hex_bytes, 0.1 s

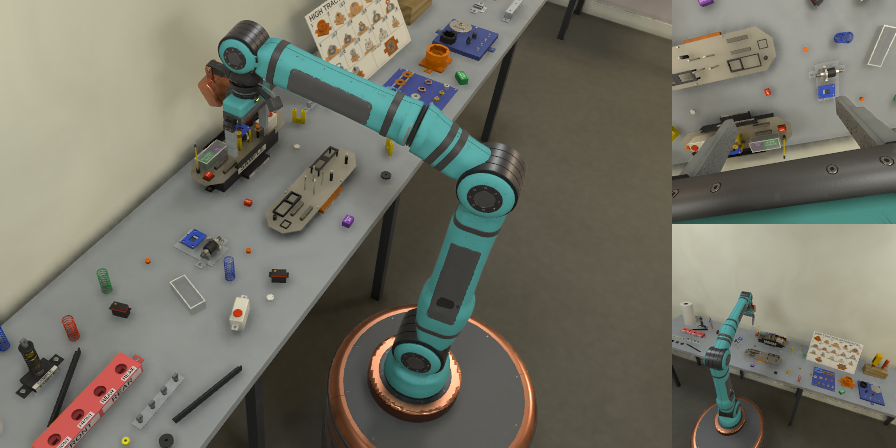R -136 967 1164, 0 100 -1, -48 -1 -88, 110. Camera 2125, 4 73 68, 100 -6 0

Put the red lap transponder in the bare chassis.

800800800800800800000
